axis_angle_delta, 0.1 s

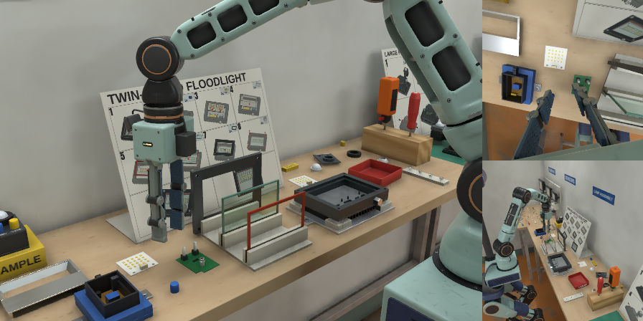R 416 341 96, -5 5 -100, 44 -89 -7, 44. Base. Camera -226 703 483, 73 -59 -35, -63 -77 0

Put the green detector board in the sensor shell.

position: 1.0 -3.3 -0.2; rotation: -0.19 0.08 -0.98 17.4
base: 0.0 0.0 0.0
